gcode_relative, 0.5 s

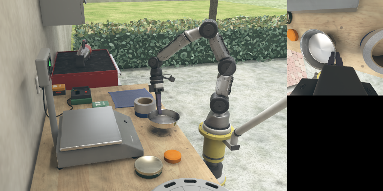R 280 -70 70, 0 34 -94, 0 -94 -34, 4. Camera 626 1058 659, -21 -89 -39, -97 23 0

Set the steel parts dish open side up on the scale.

G91 G1 X9.4 Y2.5 Z17.3 A0.1 B0.0 C-2.9 S0.1
